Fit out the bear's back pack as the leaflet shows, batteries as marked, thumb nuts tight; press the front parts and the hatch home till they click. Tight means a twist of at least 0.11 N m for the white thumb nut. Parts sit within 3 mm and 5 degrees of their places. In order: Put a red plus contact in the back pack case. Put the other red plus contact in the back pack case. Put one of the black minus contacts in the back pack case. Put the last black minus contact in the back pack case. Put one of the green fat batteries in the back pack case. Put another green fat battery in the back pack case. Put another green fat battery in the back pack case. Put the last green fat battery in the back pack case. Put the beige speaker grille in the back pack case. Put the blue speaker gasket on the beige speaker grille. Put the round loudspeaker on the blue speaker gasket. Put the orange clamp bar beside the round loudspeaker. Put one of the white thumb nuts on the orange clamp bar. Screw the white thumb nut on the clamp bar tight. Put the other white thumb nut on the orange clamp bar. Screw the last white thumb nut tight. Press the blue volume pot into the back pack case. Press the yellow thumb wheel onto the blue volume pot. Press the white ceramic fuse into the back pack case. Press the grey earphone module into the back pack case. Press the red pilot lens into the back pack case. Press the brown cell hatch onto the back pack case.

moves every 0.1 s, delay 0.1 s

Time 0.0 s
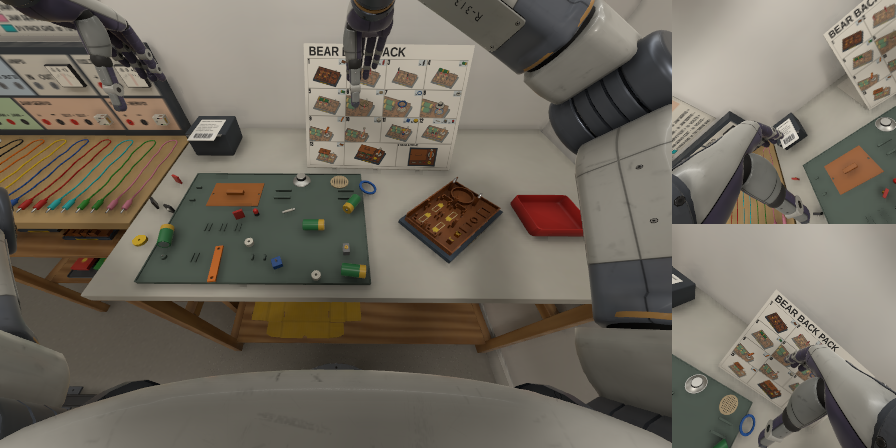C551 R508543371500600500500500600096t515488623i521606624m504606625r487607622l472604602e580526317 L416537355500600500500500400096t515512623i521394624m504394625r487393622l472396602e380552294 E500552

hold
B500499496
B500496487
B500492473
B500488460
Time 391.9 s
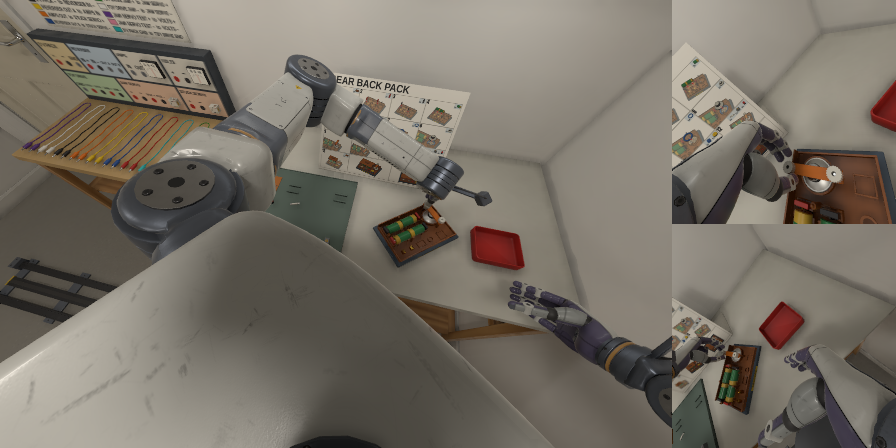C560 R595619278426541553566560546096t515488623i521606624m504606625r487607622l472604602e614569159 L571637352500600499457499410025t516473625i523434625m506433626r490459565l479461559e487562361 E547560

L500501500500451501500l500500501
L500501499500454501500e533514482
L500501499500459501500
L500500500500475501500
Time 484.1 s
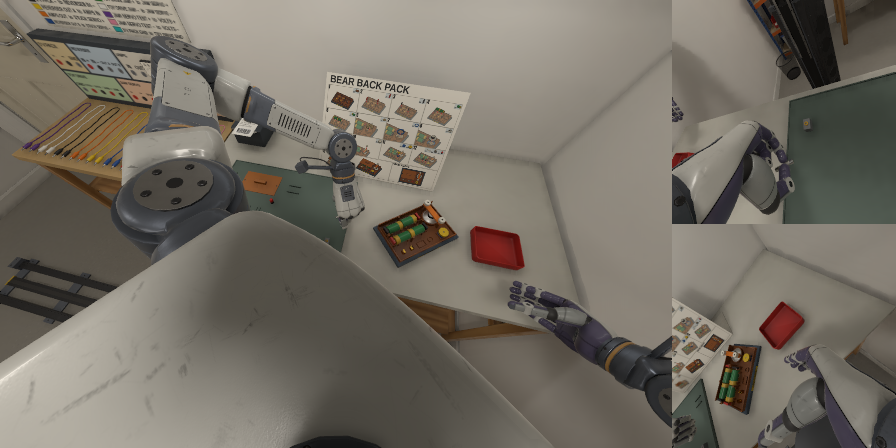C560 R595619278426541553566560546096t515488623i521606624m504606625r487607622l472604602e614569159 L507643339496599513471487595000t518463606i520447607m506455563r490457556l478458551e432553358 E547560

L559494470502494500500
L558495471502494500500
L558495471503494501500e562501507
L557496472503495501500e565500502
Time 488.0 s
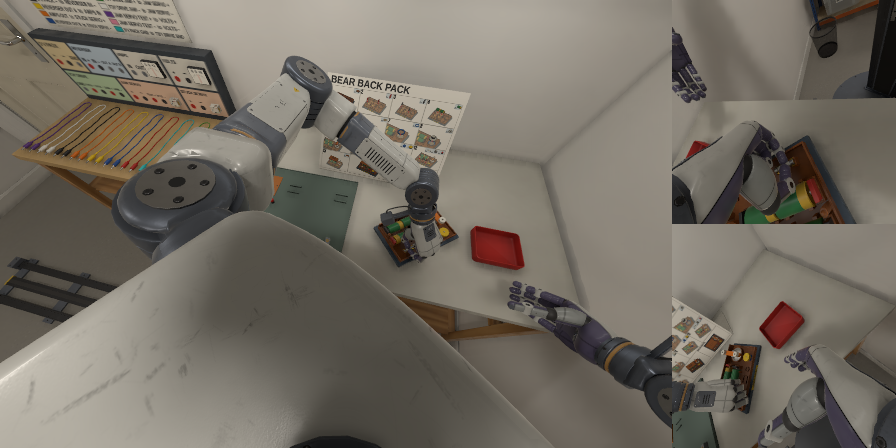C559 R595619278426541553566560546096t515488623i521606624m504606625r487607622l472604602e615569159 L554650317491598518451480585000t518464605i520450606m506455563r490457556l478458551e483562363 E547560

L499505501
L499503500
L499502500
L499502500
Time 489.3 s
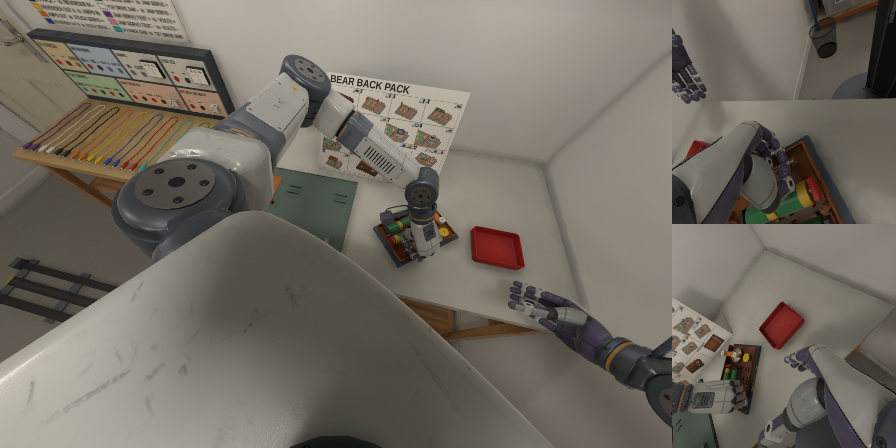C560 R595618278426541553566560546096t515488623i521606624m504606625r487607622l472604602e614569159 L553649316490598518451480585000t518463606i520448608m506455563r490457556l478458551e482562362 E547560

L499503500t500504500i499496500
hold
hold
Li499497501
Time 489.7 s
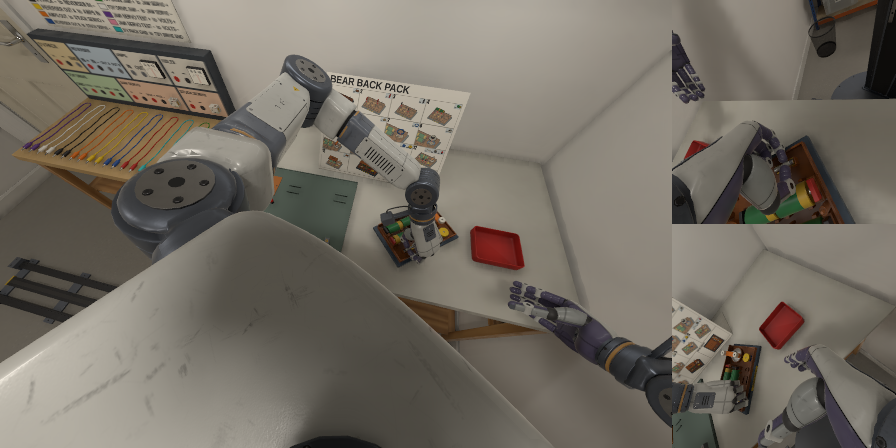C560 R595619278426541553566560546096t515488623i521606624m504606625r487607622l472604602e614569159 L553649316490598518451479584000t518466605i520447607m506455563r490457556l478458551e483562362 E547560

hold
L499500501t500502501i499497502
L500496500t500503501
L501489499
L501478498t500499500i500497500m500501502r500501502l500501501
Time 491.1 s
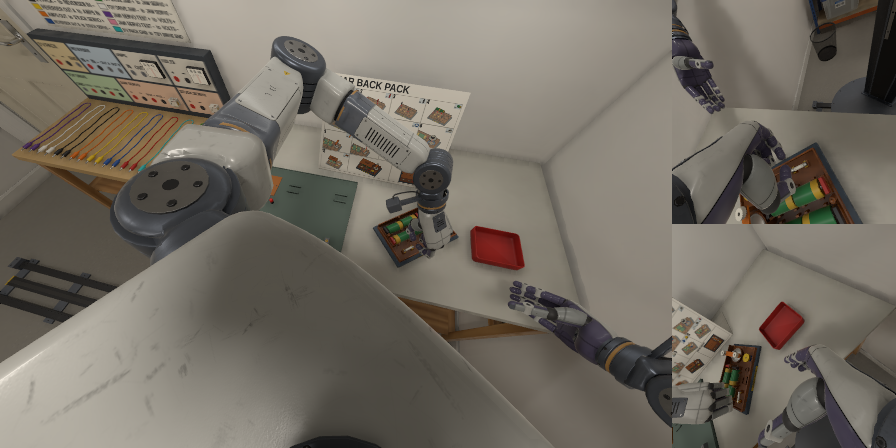C560 R595619278426541553566560546096t515488623i521606624m504606625r487607622l472604602e614569159 L553635316489598519451479584001t518465606i518441608m507457573r490459565l478461558e481555364 E547560

L500502500500499500500t500496500i501505500
L500505501499496500500l501500501e500499500
L500510502499492500500i501505500
L500516503500487499500t499498500i500504500
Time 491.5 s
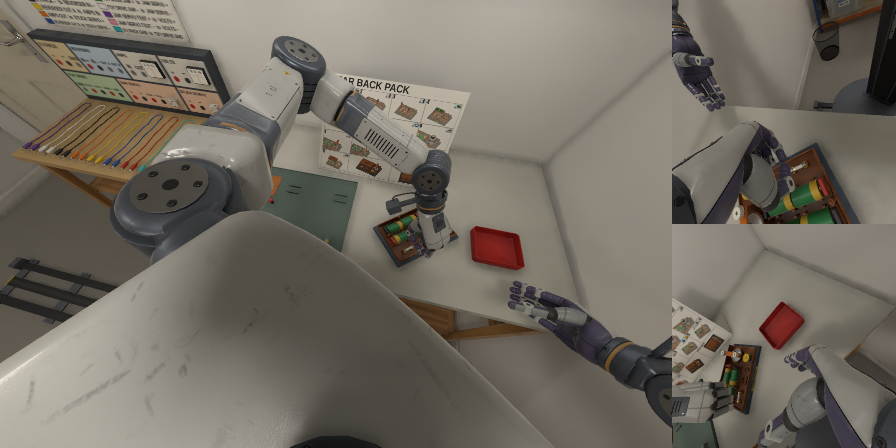C560 R595619278426541553566560546096t515488623i521606624m504606625r487607622l472604602e614569159 L553637316489598517448479583000t518462606i519445608m507457574r490459566l479461559e481555364 E547560

L499519502500485499500t499497500i500503500
L499517502500486500500t500496500
L500513502500489500500t500500499
L500509502500493499500t501498498i501504498m500500498r500500499l500500499
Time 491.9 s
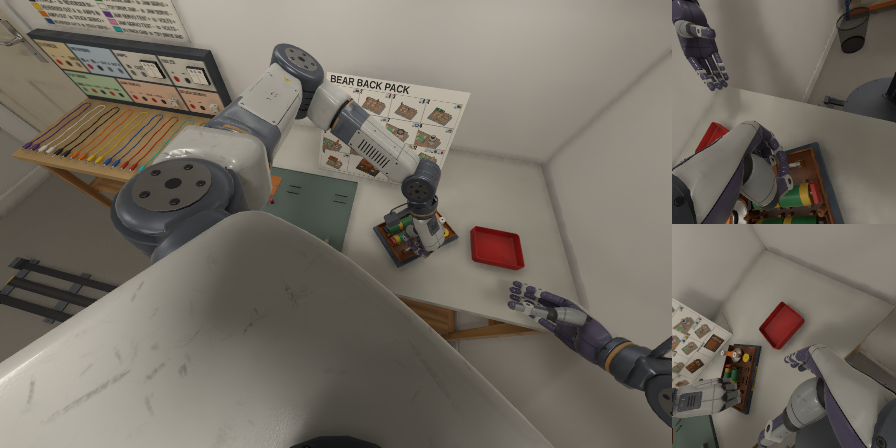C560 R595619278426541553566560546096t515488623i521606624m504606625r487607622l472604602e614569159 L553643317486598515433479571000t517460607i519448609m507457574r490459566l479461559e479558363 E547560

L500506501500496499500m500500497r500500497l500500497
L499502500500498500500m500500497
Lm500500497r500500497l500500498
L500500500l500500498
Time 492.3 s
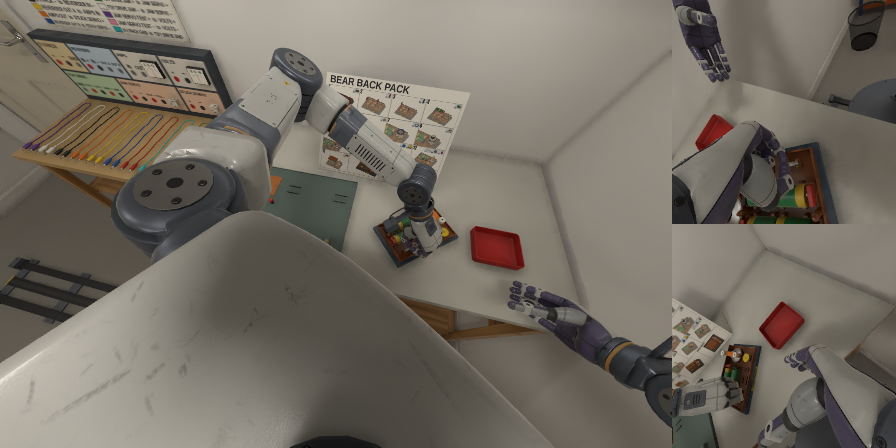C560 R595619278426541553566560546096t515488623i521606624m504606625r487607622l472604602e614569159 L553645317485598514429480567000t518460606i520449608m507457571r490459563l479460557e478560363 E547560

Lm500499498r500499498
hold
L500502500
L500504500t500498499i500502499
L500505500
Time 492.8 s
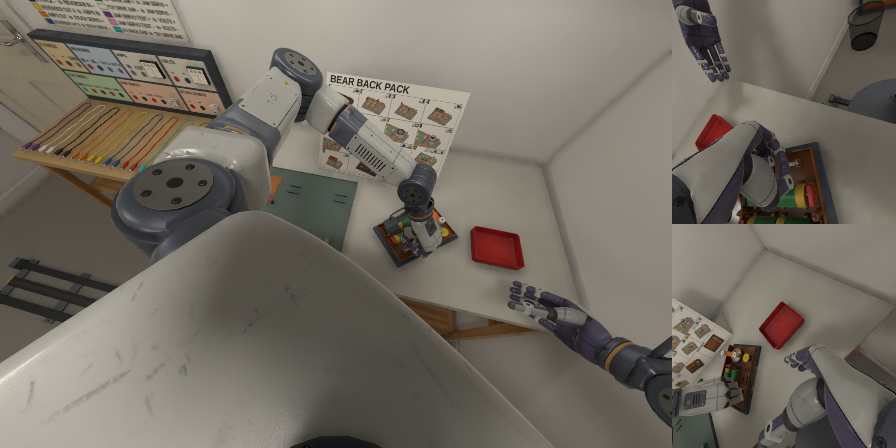C560 R595619278426541553566560546096t515488623i521606624m504606625r487607622l472604602e614569159 L553646317486598514429480567000t518460606i520449608m507456568r490459561l479460555e478560363 E547560

L500506500l500499500
L500506500
L500506500
L499506500t500498499i500501499
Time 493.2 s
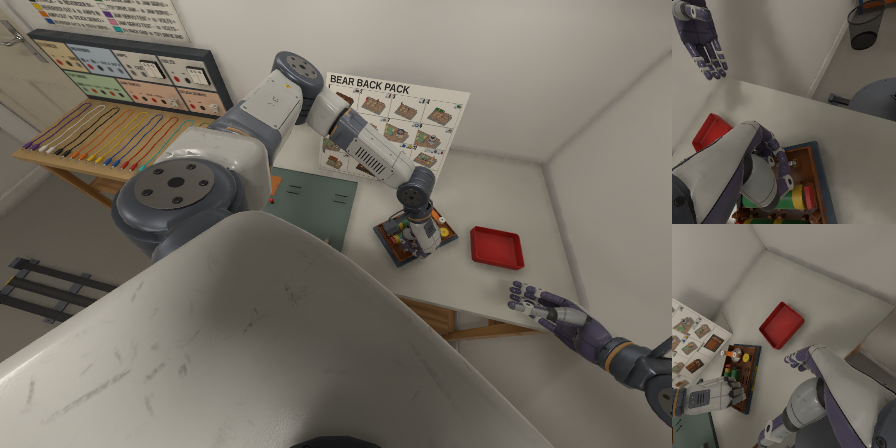C560 R595619278426541553566560546096t515488623i521606624m504606625r487607622l472604602e614569159 L553648317486598514429480567000t518460606i519449607m507456568r490458561l478460555e479561363 E547560

L499508500t501496498i501502499
L499509501
L499511501i500502500
L499513500i500503500
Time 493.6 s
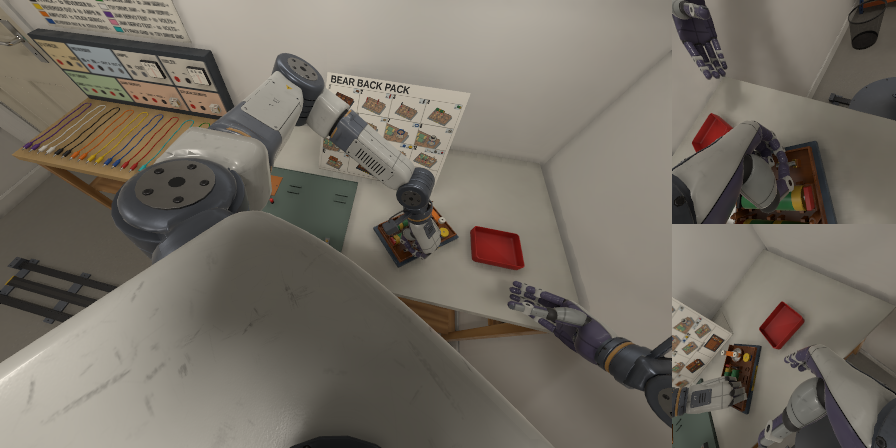C560 R595619278426541553566560546096t515488623i521606624m504606625r487607622l472604602e615569159 L553649317486598514429480567000t518462605i520450605m507456568r490458561l478460555e479562363 E547560

L499515501
L498516501
L498518501
L498515501
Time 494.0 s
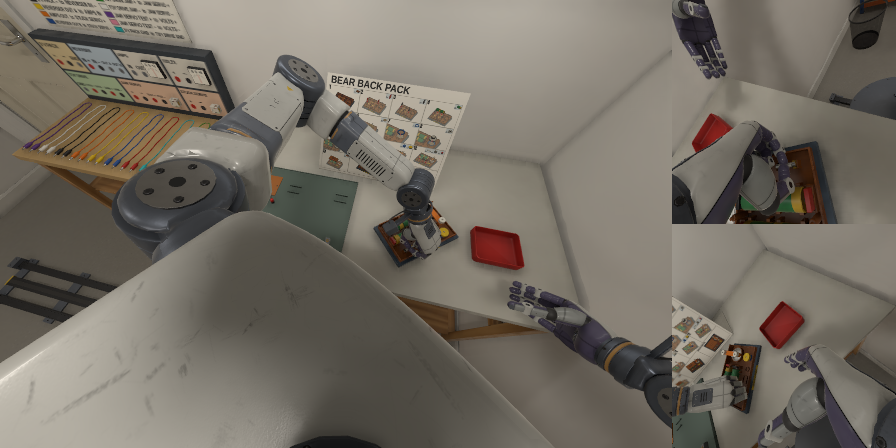C559 R595619278426541553566560546096t515488623i521606624m504606625r487607622l472604602e615569160 L554649317487598514429481567000t517463604i520452605m507456568r490458561l478460555e480562363 E547560

L501501501500500500500
Lt501492501i500502501m500500498r500500499l501500499
Lt501492499i500503499r500500498l500500498
L500504501t501492498m500500497r500499497
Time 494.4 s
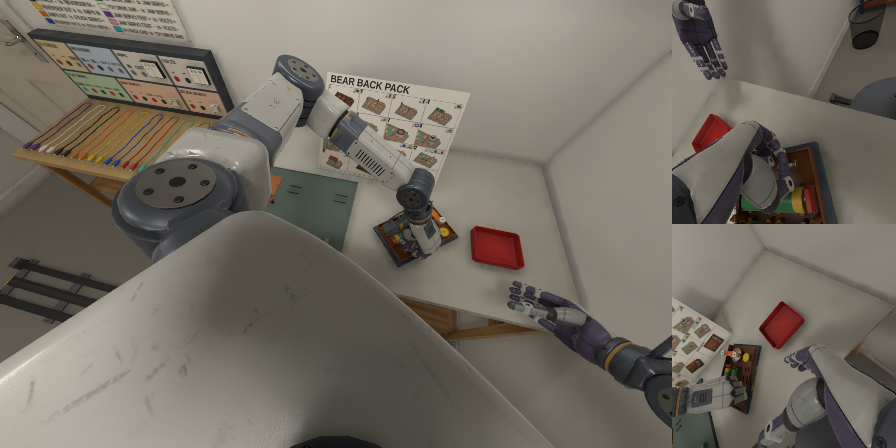C560 R595619278426541553566560546096t515488623i521606624m504606625r487607622l472604602e614569159 L554649317487598514429481567000t518462605i520451606m507456568r490458561l479459555e479562363 E547560

Lt501491497i501505497l500499498
Lm500500498r499499498
Li501506497m500499498
L500499501t501494498i500503498m500500501r500501500
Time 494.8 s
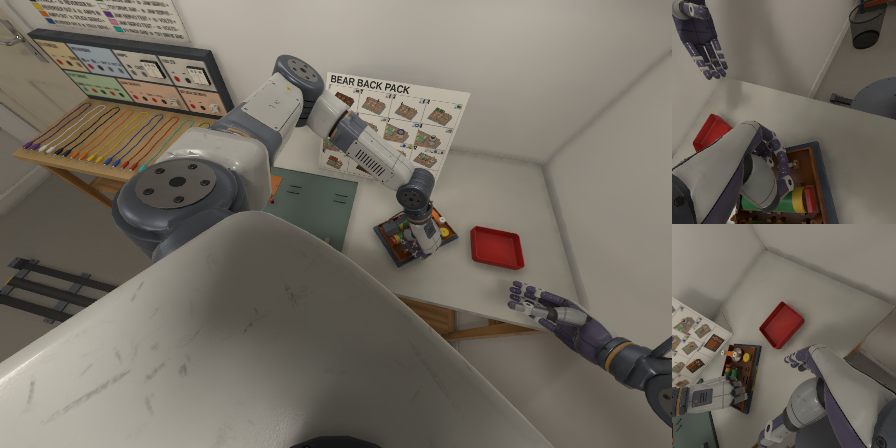C560 R595618278426541553566560546096t515488623i521606624m504606625r487607622l472604602e615569159 L554649317487598514429481567000t517461605i521451606m507456565r490457558l478459552e479562363 E547560

L500493501t500503501i499494501m500501505r500502503l501502503
L501482501t500510501i498486501m500500506r500502507l501502506
L501471500t500511501i498486501m499500506l500501504
L500469500m499500506r500500504l500500502
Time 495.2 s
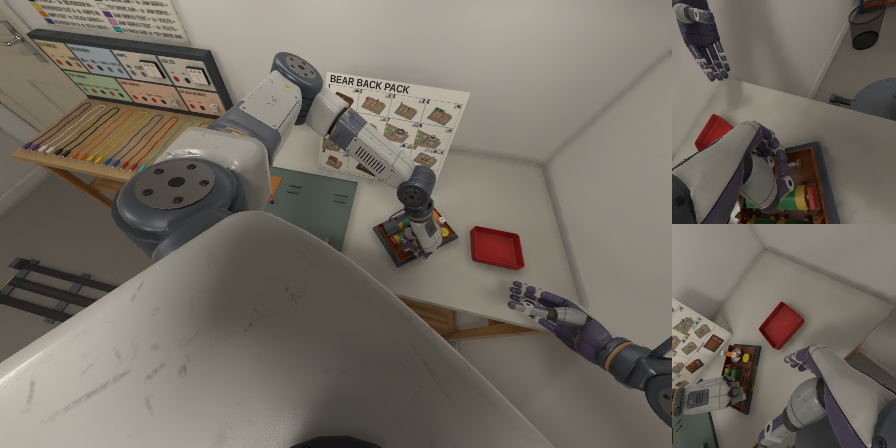C560 R595619278426541553566560546096t515488623i521606624m504606625r487607622l472604602e614569159 L553646317487598514429481567000t517464606i519444607m507456569r490459561l479460555e478560363 E547560

L500473499r500500502l500500502
R500501500 L500483500t501500500i499500500m500500502r500500502e500489501
Lt500499500
Ll500500501
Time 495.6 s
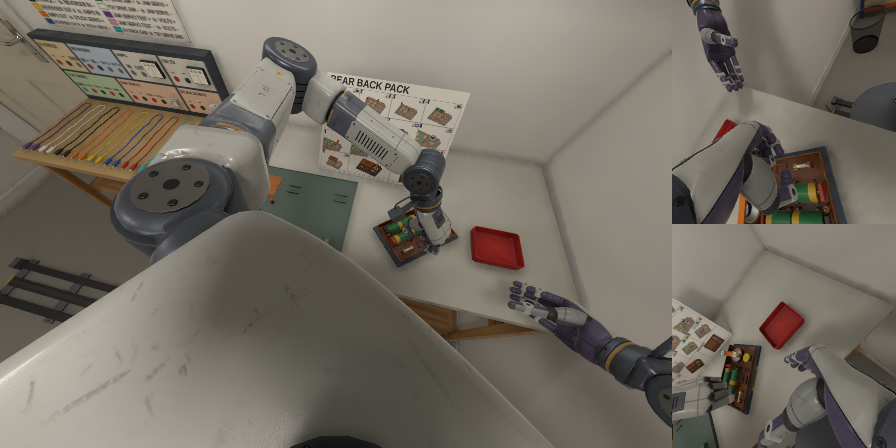C560 R595619278426541553566560546096t515488623i521606624m504606625r487607622l472604602e614569159 L554635317487598514429481567011t517471606i518435608m506456574r490460565l478461559e477555364 E547560

hold
L500500500
Ll501500500
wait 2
L494501501499503500500t500506500i500495500
L486501502498506499500
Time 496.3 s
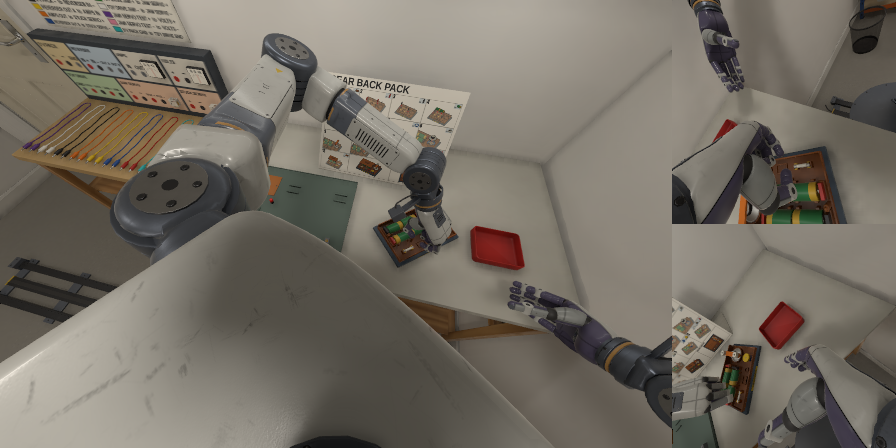C560 R595619278426541553566560546096t515488623i521606624m504606625r487607622l472604602e614569159 L554634317487598514429481567009t517470606i517435608m506456574r490460566l479461559e477554364 E547560

L476502502497511498500
L467504503496515497500t500501500
L456505504495520497500
L448506506494524496500
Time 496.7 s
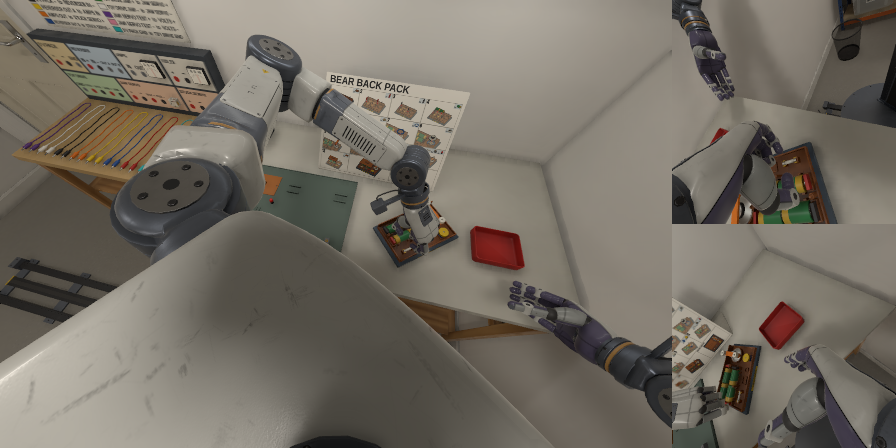C560 R595619278426541553566560546096t515488623i521606624m504606625r487607622l472604602e614569159 L545635318491599512439485577018t517476606i517430608m506456574r490460566l479461559e467555365 E547560

L443506507493527497500
L439507507492529498500
L439507507491529499500e461497492
L442507507491528499500
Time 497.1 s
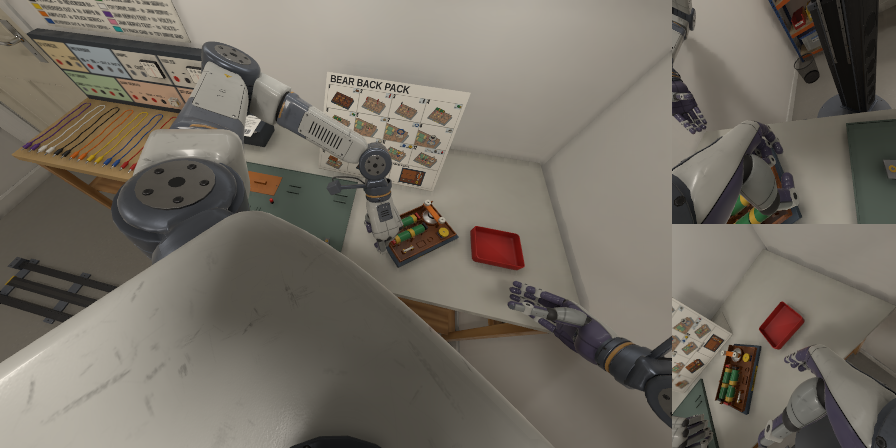C560 R595619278426541553566560546096t515488623i521606624m504606625r487607622l472604602e614569159 L523638320499600505470495595017t517476606i517430608m506456574r490460566l479461559e447557363 E547560

L448506506492526500500
L455506505493522501500
L466504505495517502500
L476503503497512502500
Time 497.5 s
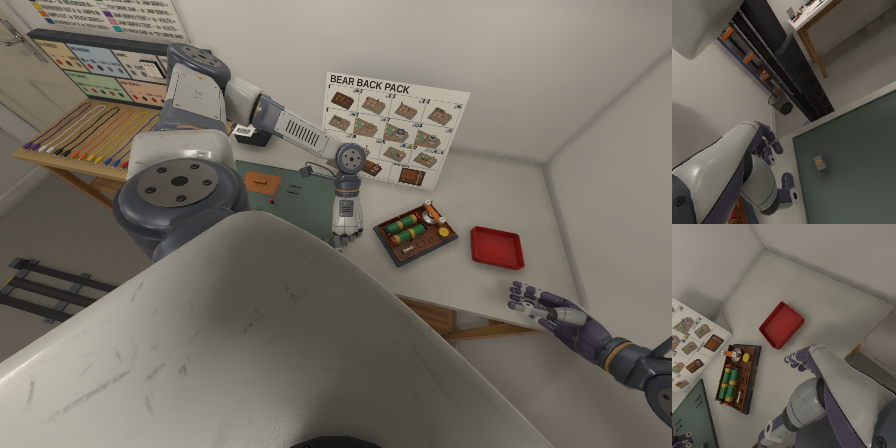C560 R595619278426541553566560546096t515488623i521606624m504606625r487607622l472604602e614569159 L501640322501600493506507600017t517476606i517430608m506456574r490460566l479461559e435556359 E547560

L485502502498508502500
L491502501499505501500
L496501501
hold
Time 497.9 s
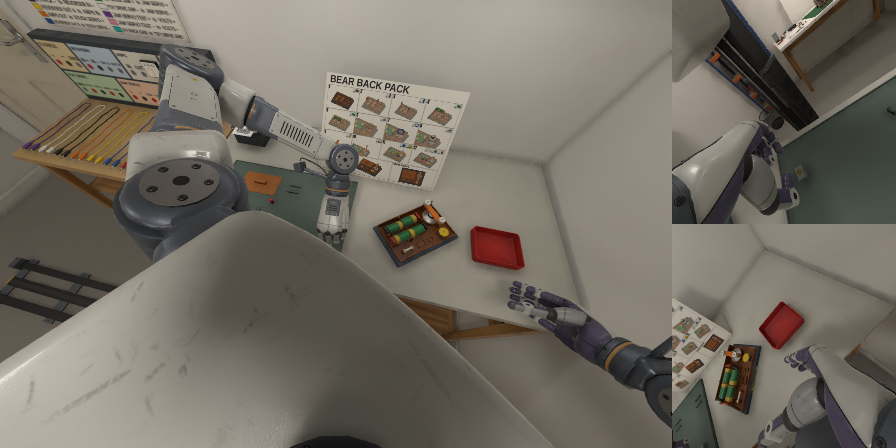C560 R595619278426541553566560546096t515488623i521606624m504606625r487607622l472604602e614569159 L493641322498599490518511598017t517476606i517430608m506456574r490460566l479461559e433556358 E547560

hold
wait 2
L500503500
L500507501
L500512501
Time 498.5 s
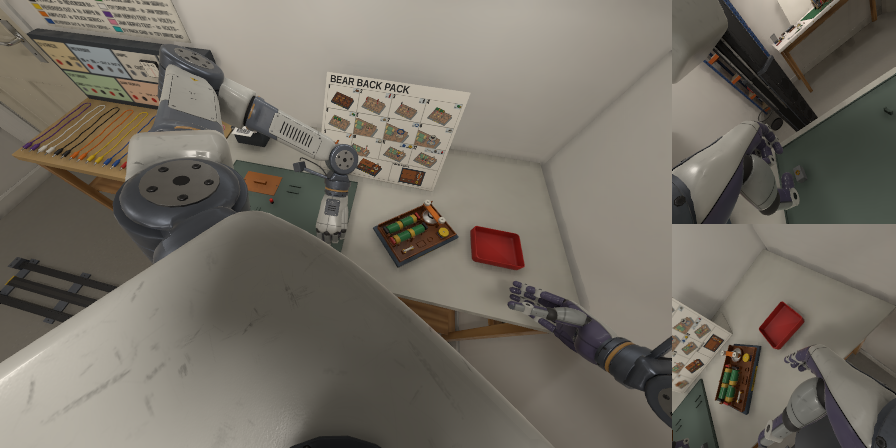C560 R595619278426541553566560546096t515488623i521606624m504606625r487607622l472604602e614569159 L493641323498599490519510598017t517476606i517430608m506456574r490460566l479461559e433556358 E547560

L500515501
L500517500500499500500
L500517500
L499514500
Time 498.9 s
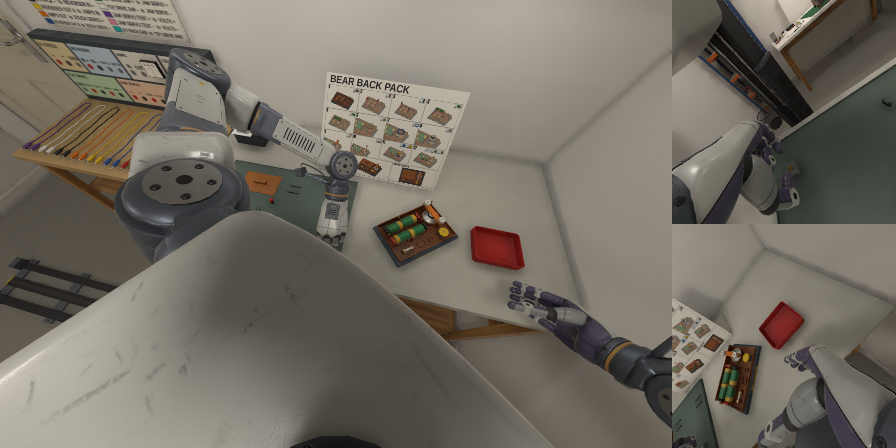C560 R595619278426541553566560546096t515488623i521606624m504606625r487607622l472604602e614569159 L493647323498599490518511598017t517476606i517430608m506456574r490460566l479461559e435558359 E547560

L499510500
L500507500
L501504500
hold
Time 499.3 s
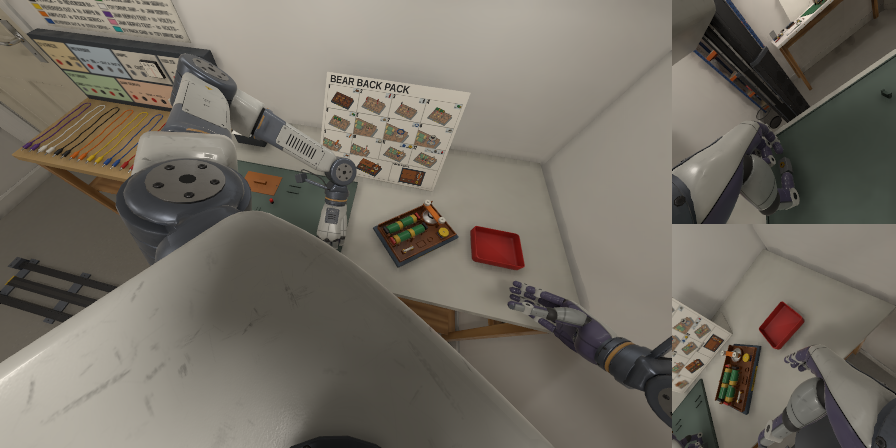C560 R595619278426541553566560546096t515488623i521606624m504606625r487607622l472604602e614569159 L493652323498599490518511598017t517476606i517430608m506456574r490460566l479461559e437560359 E547560

hold
hold
Lt500495500i500505500
hold
Li500505500
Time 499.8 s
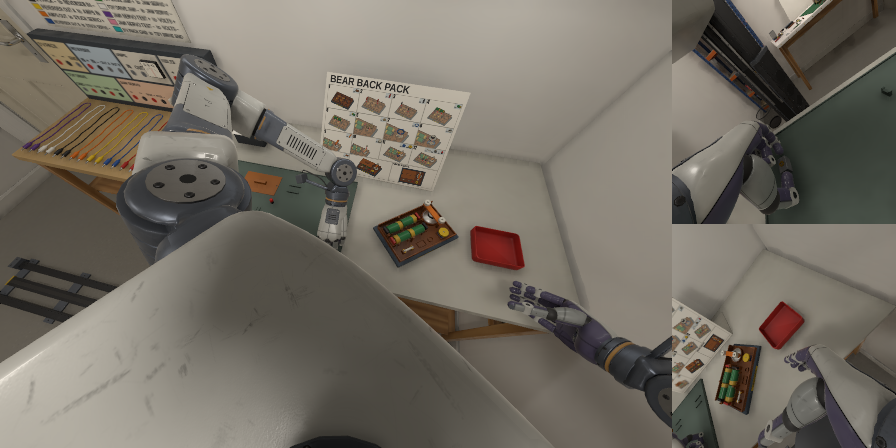C560 R595619278426541553566560546096t515488623i521606624m504606625r487607622l472604602e614569159 L493652323498599490518511598014t517473606i517433608m506456574r490460566l479461559e437560359 E547560

Li500505500
Lt500499500i500505500
Lt500502499i500501499
Lt500498498i501503497m500500498r500500498l500500499
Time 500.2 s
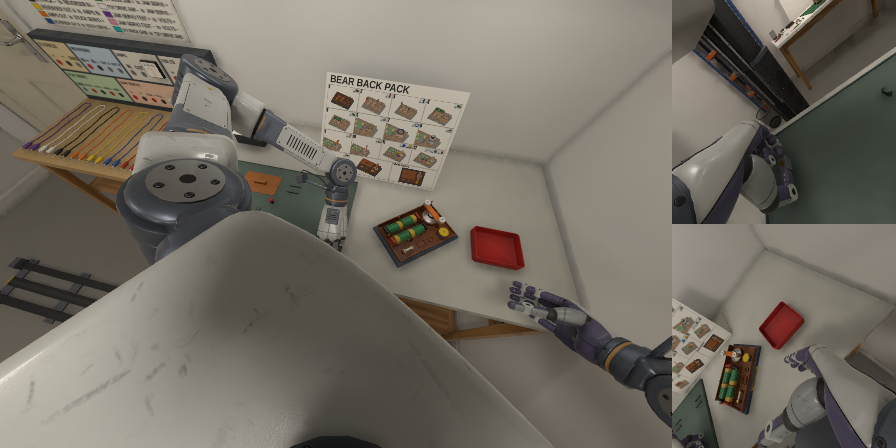C560 R595619278426541553566560546096t515488623i521606624m504606625r487607622l472604602e614569159 L493652323498599490518511598010t517471607i518437608m506456574r490460566l479461559e437560359 E547560

Lt500494497i501506496m500500497r500500497l500500497
Lt501493498i501507497m500500497r500500497
Lt501492497i501508497m500500497r500500497l501500497
Lm500500497r500500497
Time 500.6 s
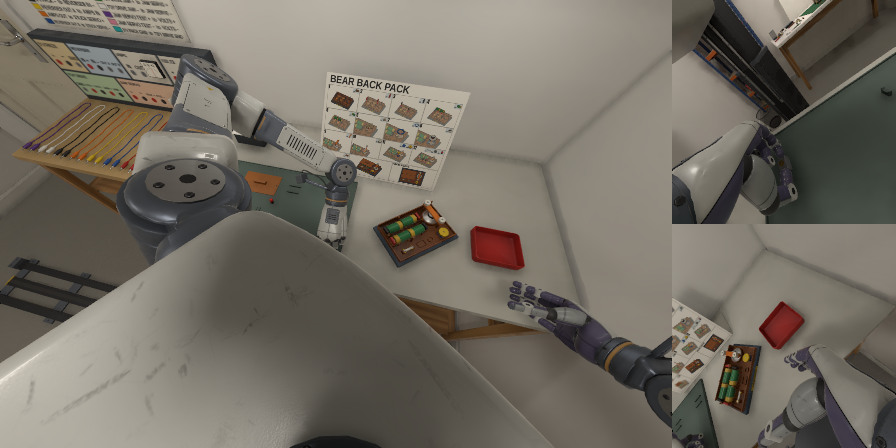C560 R595619278426541553566560546096t515488623i521606624m504606625r487607622l472604602e614569159 L493652323498599490518511598009t518471606i518437607m506456571r490460563l479461557e437560359 E547560

Li501509497m500500497r500500497l501499498
Lm500500497r500500497l500500498
hold
L499494500m500500497r500499497l500500498
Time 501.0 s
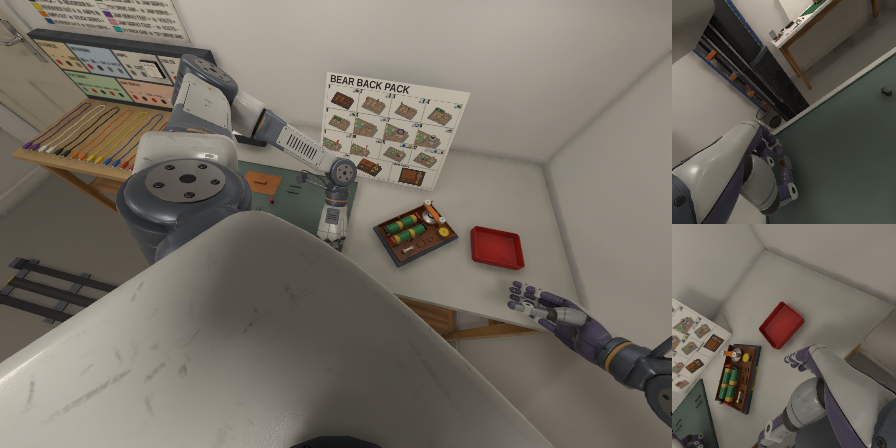C560 R595619278426541553566560546096t515488623i521606624m504606625r487607622l472604602e614569159 L493652323498599490518511598008t518470606i518437608m506456567r490460559l479460554e437560359 E547560

L501486500500501500500e499491501
L511478500500505500500m500500497l500499498e507491504
L523474499500510500500
L541479499500516500500t500492496i502509496m500499498r500499499l500499499
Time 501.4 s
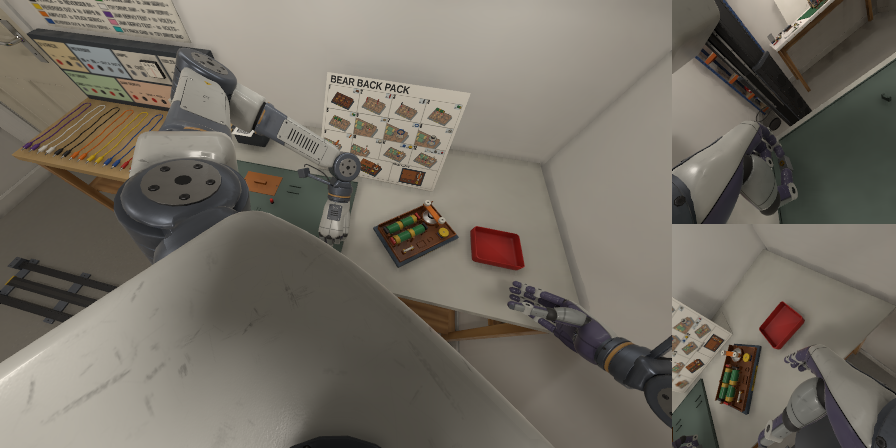C560 R595619278426541553566560546096t515488623i521606624m504606625r487607622l472604602e614569159 L496646323498599490522510597008t518470607i518437608m506456564r490459557l478459551e438558360 E547560

L555487498500521500500
L564492498500523501500e583509508
L567494498500524501500r499498499l500499500e585505501
L568494498500525500500e586504492
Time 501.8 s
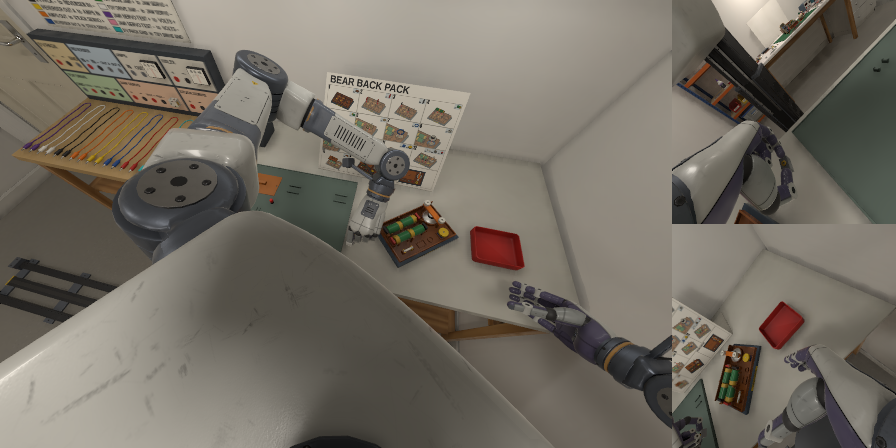C560 R595619278426541553566560546096t515488623i521606624m504606625r487607622l472604602e614569159 L518640322494599491549511586009t518470607i518437608m506455562r490458556l478459551e461560364 E547560

L567494497500525500500e583504483
L567494497500525500500e580503475
L566496498500525499500e576502468
L560502498500523499500e566503464
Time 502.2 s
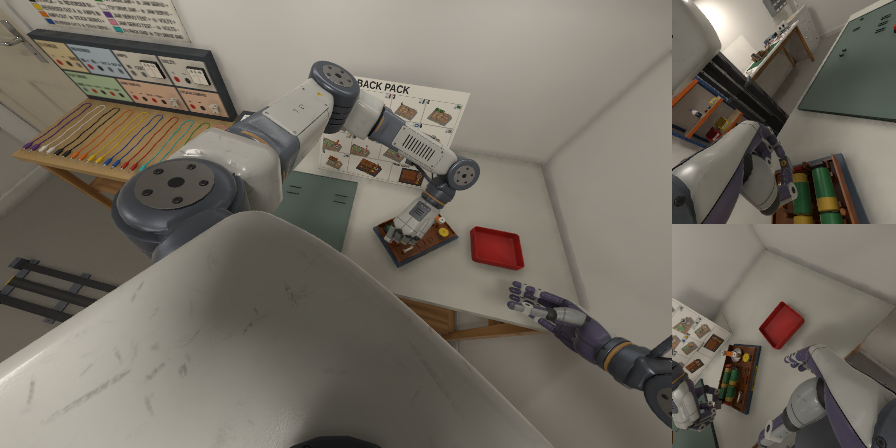C560 R595619278426541553566560546096t515488623i521606624m504606625r487607622l472604602e614569159 L545638322491599493577512563009t518470607i518437608m506455562r489457556l478458551e496562358 E547560

L550509498501519499500
L531517499501512500500
L514521500501506500500
L502518501
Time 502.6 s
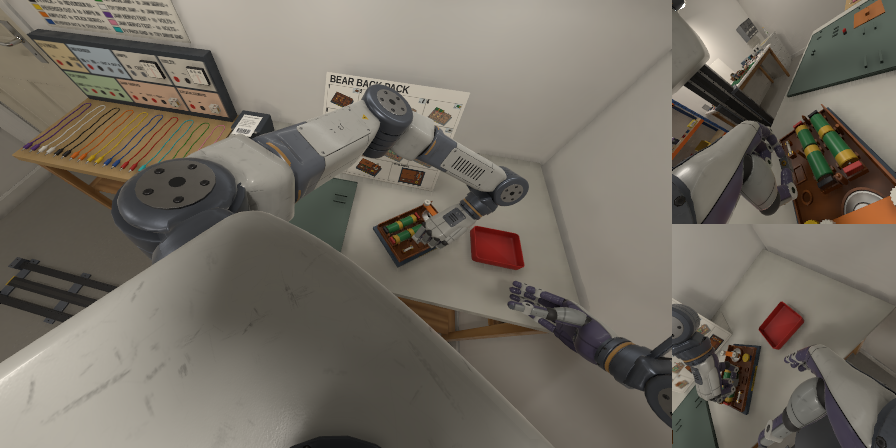C560 R595619278426541553566560546096t515488623i521606624m504606625r487607622l472604602e614569159 L563642321489599494589512544009t518470607i518437608m506455562r489457556l478458551e519565344 E547560

L499512501
L499506501
hold
hold
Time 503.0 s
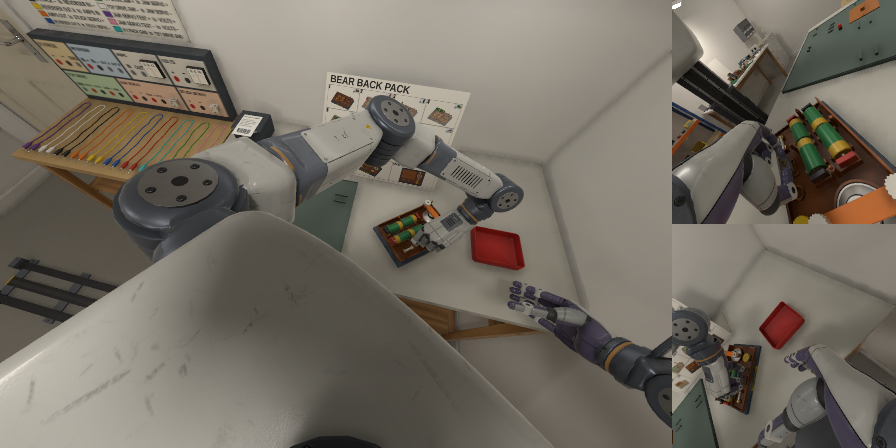C560 R595619278426541553566560546096t515488623i521606624m504606625r487607622l472604602e614569159 L563646321490599495589511544009t518470607i518437608m506455562r489457556l478458551e521568341 E547560

hold
L500500501
hold
hold
hold
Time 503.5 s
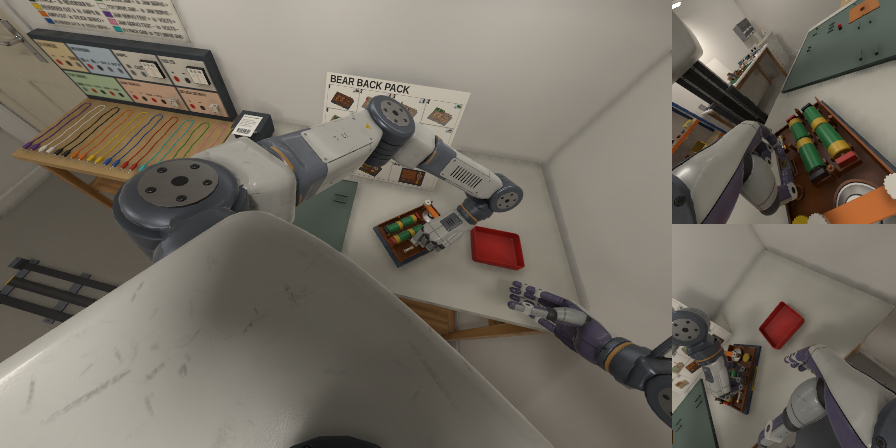C560 R595619278426541553566560546096t515488623i521606624m504606625r487607622l472604602e614569159 L563646321490599495589511544009t518470607i518437608m506455562r489457556l478458551e521568341 E547560

L500500499503500500500
L500500499508501500500
L500500499511501500500
L501501499512501501500
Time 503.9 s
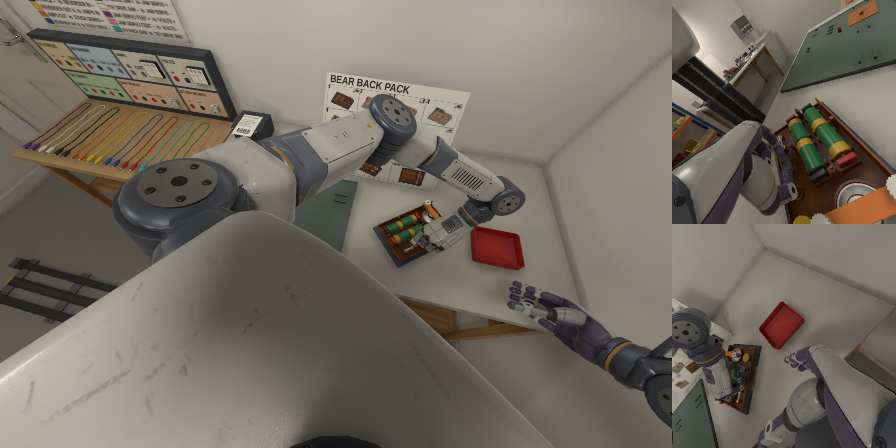C560 R595619278426541553566560546096t515488623i521606624m504606625r487607622l472604602e614569159 L563646321490599502590508543009t518470607i518437608m506455562r489457556l478458551e521568341 E547560

L501502499510501501500
L501504499
L500505500
L500505500
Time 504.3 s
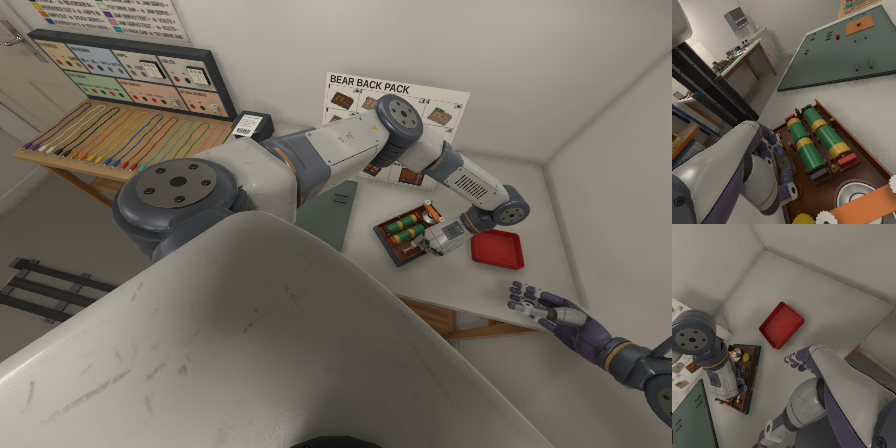C560 R595619278426541553566560546096t515488623i521606624m504606625r487607622l472604602e614569159 L563648321489598513590504543009t518470607i518437608m506455562r489457556l478458551e523567339 E547560

L500503500
hold
hold
Lt501492496
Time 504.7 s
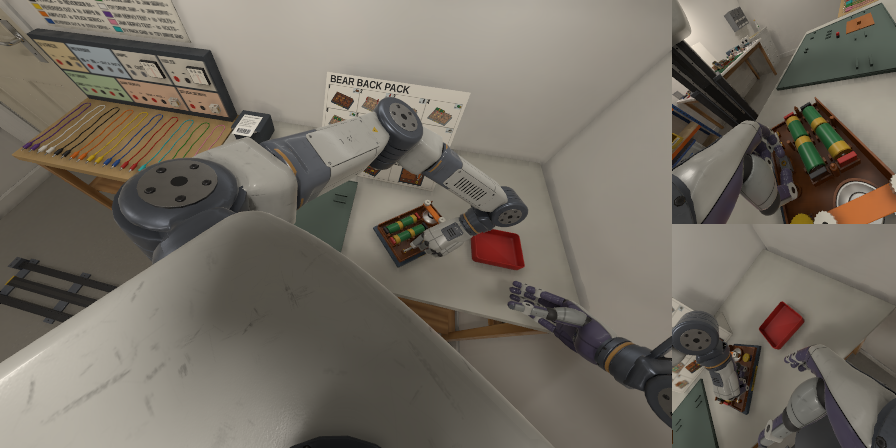C560 R595619278426541553566560546096t515488623i521606624m504606625r487607622l472604602e614569159 L563649321489599513590504543009t518470607i518437608m506455562r489457556l478458551e523568339 E547560

L500502500t501491495i501510495
L500504500
L500505500
L500507500
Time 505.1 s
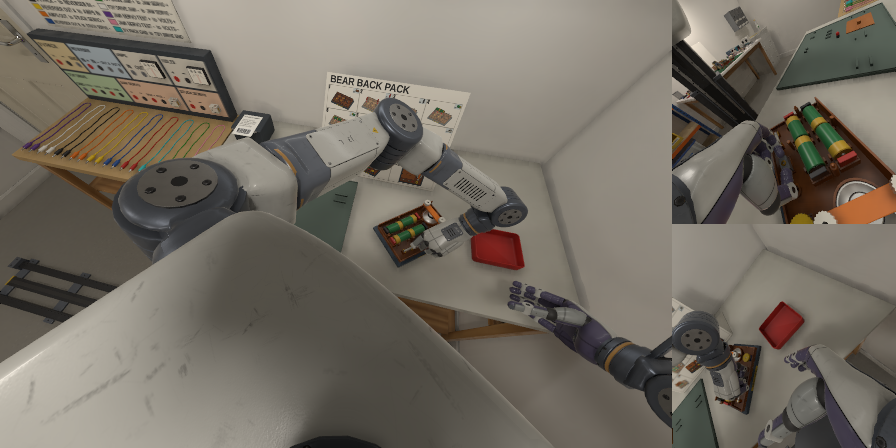C560 R595619278426541553566560546096t515488623i521606624m504606625r487607622l472604602e614569159 L564649322489599513590504543009t518470606i518437608m506455562r489457556l478458551e524568339 E547560

L500509500e502502497
L500511500
L499512501
L499513501
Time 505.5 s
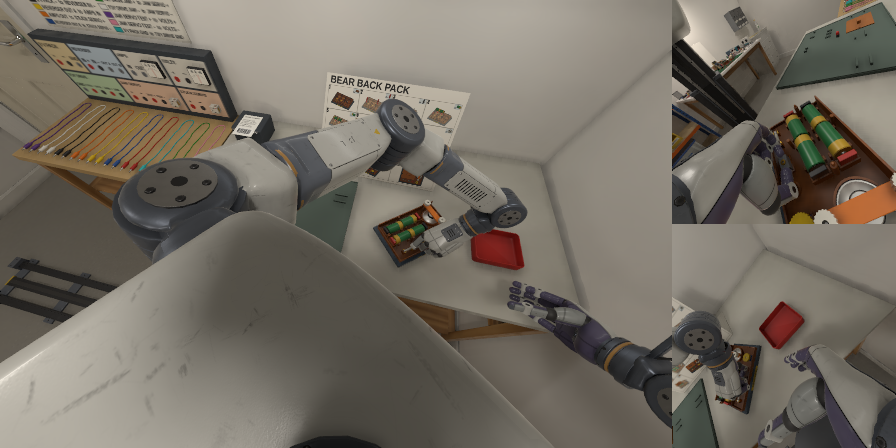C559 R595619278426541553566560546096t515488623i521606624m504606625r487607622l472604602e615569159 L564650322489598513590504543009t519470606i518437607m506455562r489457556l478458551e525568338 E547560

L499515501
L499517501
L499516501
L499513501
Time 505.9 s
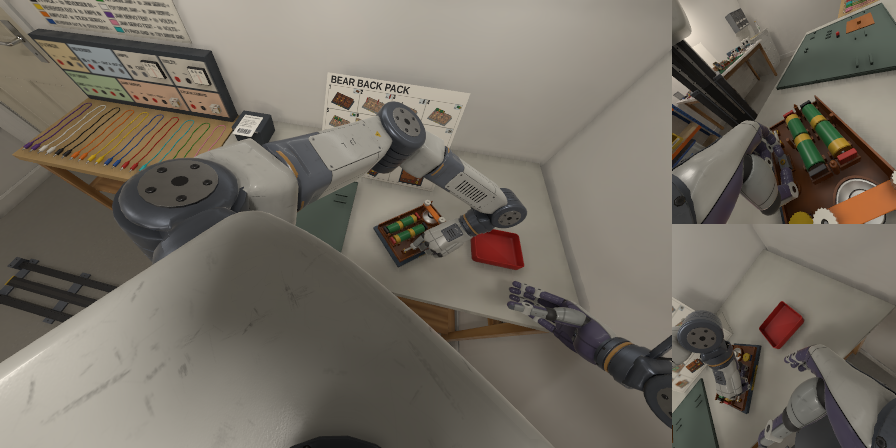C559 R595619278426541553566560546096t515488623i521606624m504606625r487607622l472604602e615570160 L564650322488598513590505543009t519469605i518436606m506455562r489457556l478458551e525569338 E547560

L498510501
L498508501
L499506501
L499503501
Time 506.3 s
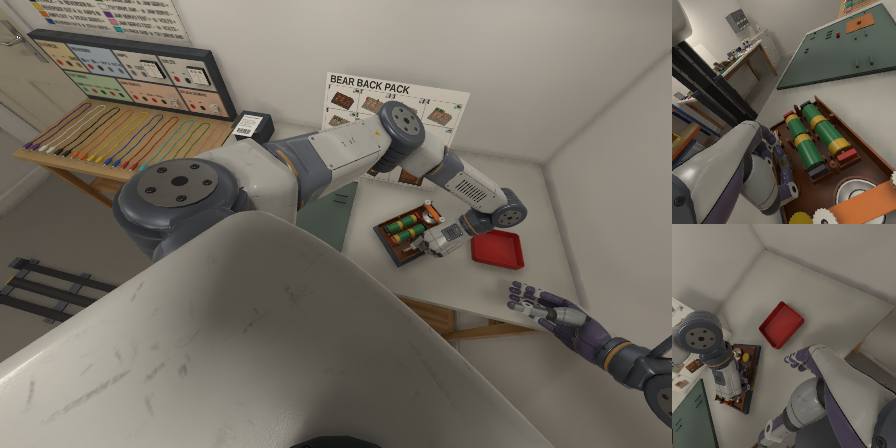C560 R595619278426541553566560546096t515488623i521606624m504606625r487607622l472604602e614569159 L564650322488598513590506543009t519469605i518437607m506455562r489457556l478458551e525568338 E547560

L499501501
L499500501
L499500501
hold
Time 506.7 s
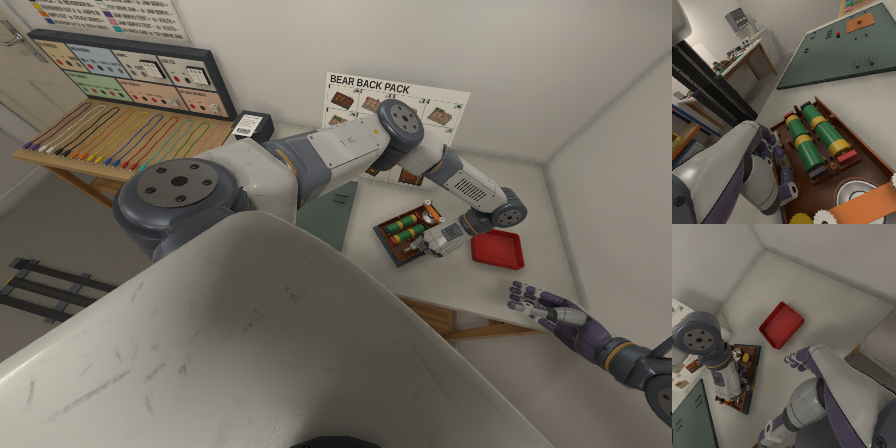C560 R595619278426541553566560546096t515488623i521606624m504606625r487607622l472604602e614569159 L563649321488598513590505543009t519470606i518437608m506455562r489457556l478458551e524568338 E547560

hold
Lt500494497i501507496
Lt500499499i500502499
Lt500502500i500498500
Lt500504500i500496500
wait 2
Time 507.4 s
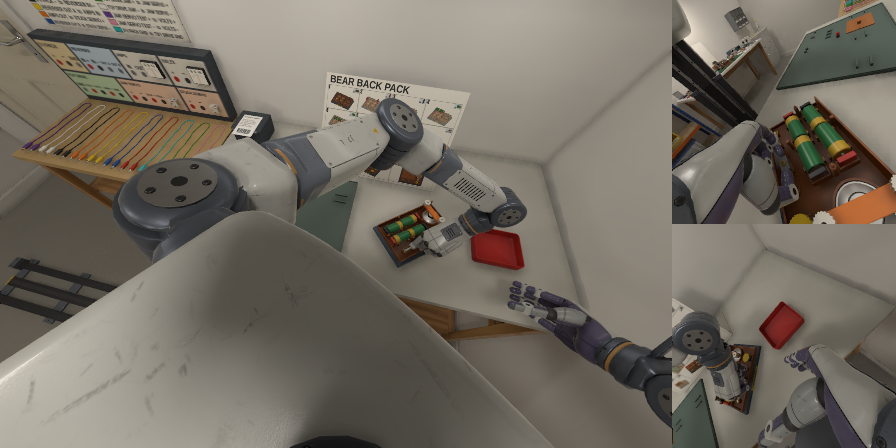C560 R595619278426541553566560546096t515488623i521606624m504606625r487607622l472604602e614569159 L563649322489598513590504543013t518472606i518435608m506455562r489457556l478458551e524568339 E547560

hold
Li499499500
L500499500
L500494500
L500487500m500500501
L500478500t499499500m500501505r500501502l500500503e500484506
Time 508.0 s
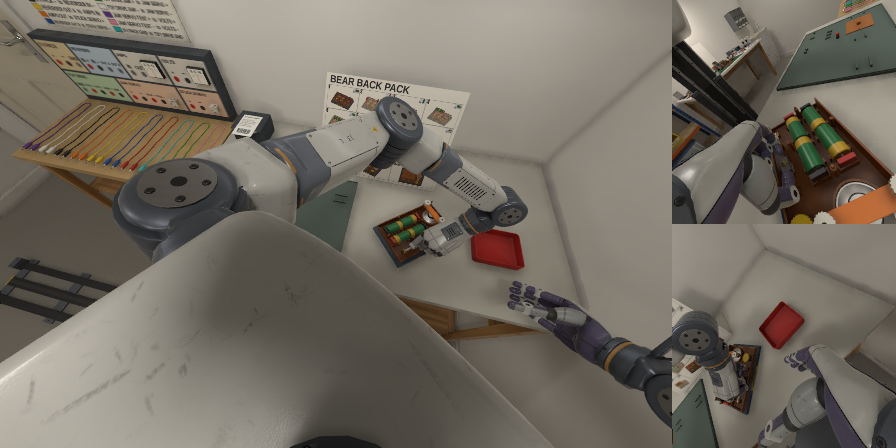C560 R595619278426541553566560546096t515488623i521606624m504606625r487607622l472604602e614569159 L563648321489599513590504543015t519474606i517433608m506455562r489457556l478458551e523567339 E547560

L500472500m500502507r500502506l500501504
L500472500m500502507r501504505l501503506
L500478500m500500506r500501505l501501503
L501487500m500499504r500500505
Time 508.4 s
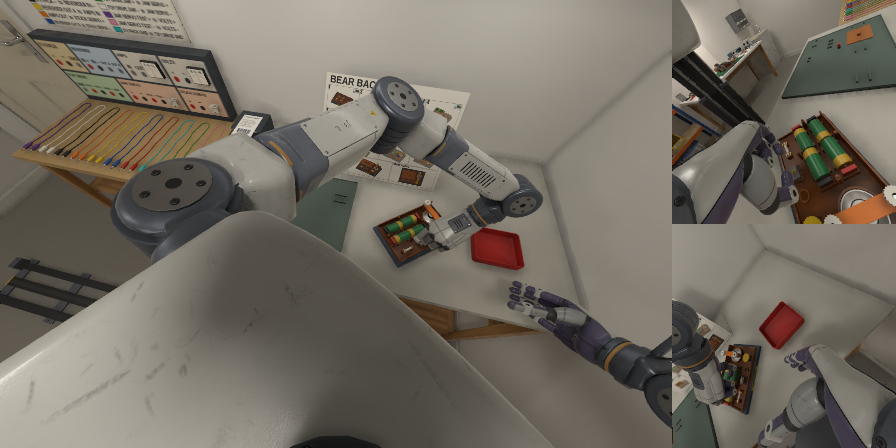C560 R595619278426541553566560546096t515488623i521606624m504606625r487607622l472604602e614569159 L563637321489599513590504543013t518473606i517433608m506457570r490460561l478460556e522561342 E547560

Lm500499503l500500502
hold
Lr500500501
Lt500498500i501503500l501501502
L495501502500498500500t500498499i501502499l501501501
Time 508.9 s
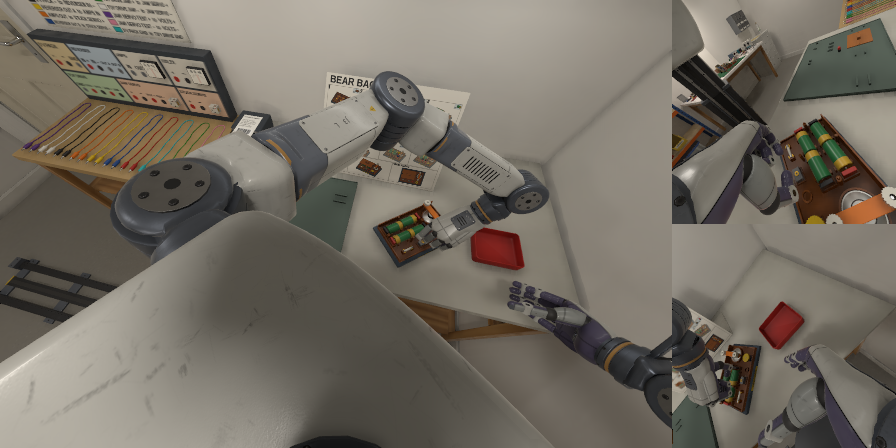C560 R595619278426541553566560546096t515488623i521606624m504606625r487607622l472604602e614569159 L563635321489599513590504543013t518473606i517433608m506456574r490459566l478460558e522559343 E547560

L488501504500496500500t500499500i500501500
L478501508499493500500t500498499i500503499
L468501511499490499500t500495498i501506498m500500497r500500497l500499498
L456502515498487499500t500501500i500501500m500500501r500501500l500500501e455494531
